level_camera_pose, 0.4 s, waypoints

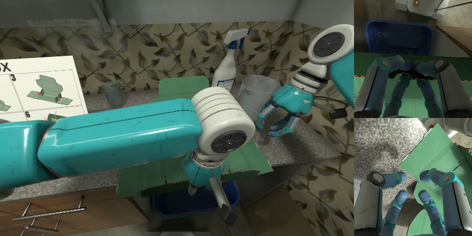R 264 293 257, -23 97 -10, -96 -24 -12, 30, tips 0 -22 123, 22 0 123, 0 21 123, -21 0 123. L 52 340 123, 0 100 0, -53 0 -85, 0, tips 0 8 120, 11 0 119, 0 -5 122, -6 0 122. Base. Head 0 45. Camera 383, 0 71 71, 100 0 0
R566573314477597490404476488030t500500500i500500500m500500500r500500500 L513585281500600500447500415000t500500500i500500500m500500500r500500500 B500500500 E500500

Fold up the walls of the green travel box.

R564576313465592484407463491030m500501500r499500500 L517585279500600499445500416000t500478482i471500475m500535463r536500463
